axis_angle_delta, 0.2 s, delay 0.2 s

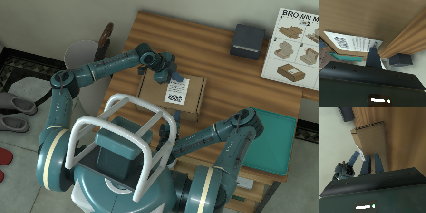R 417 -39 61, 91 5 -42, -42 -2 -91, 12. L 558 -9 91, 13 -57 -81, 99 7 11, 0. Base. Camera -292 -230 1613, 42 15 -89, 28 -96 -3

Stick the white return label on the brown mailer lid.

right position: 0.1 0.0 0.0; gripper: 1.2
left position: -3.3 -0.1 -0.5; rotation: 0.55 0.81 -0.23 0.9
base: 0.0 0.0 0.0
